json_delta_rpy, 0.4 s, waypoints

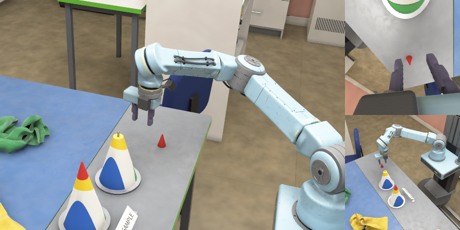R 590 -81 981, 1 1 -100, 98 -21 1, 40. Camera 281 1021 1722, 18 -83 -53, -97 -25 7

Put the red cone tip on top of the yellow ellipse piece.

{"arm": {"position": {"x": -33.9, "y": -106.9, "z": -112.3}, "rotation": {"roll": -0.5, "pitch": 0.6, "yaw": 4.1}}}
